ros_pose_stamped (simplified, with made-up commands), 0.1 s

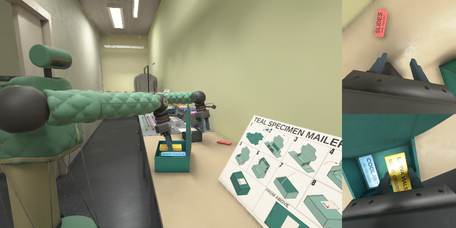R 786 -139 104, 25 3 -97, 13 -99 1, 47. L 956 212 97, 22 -14 -97, -51 -86 1, 63. Base. Camera 918 -970 404, -15 97 -17, 99 15 -1
right_pose: {position: {x: 0.7861, y: -0.1388, z: 0.1039}, orientation: {x: -0.990, y: -0.066, z: -0.128, w: 0.005}}
right_gripper: {position: 0.0473}
left_pose: {position: {x: 0.9556, y: 0.2122, z: 0.0967}, orientation: {x: 0.957, y: -0.261, z: 0.123, w: 0.038}}
left_gripper: {position: 0.0629}
base: {forward: 0.0000, left: 0.0000, turn_left: 0.000}

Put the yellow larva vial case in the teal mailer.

right_pose: {position: {x: 0.7852, y: -0.1391, z: 0.1042}, orientation: {x: -0.989, y: -0.067, z: -0.129, w: 0.007}}
right_gripper: {position: 0.0437}
left_pose: {position: {x: 1.0090, y: 0.2195, z: 0.0820}, orientation: {x: 0.956, y: -0.264, z: 0.127, w: 0.036}}
base: {forward: 0.0001, left: 0.0000, turn_left: 0.000}
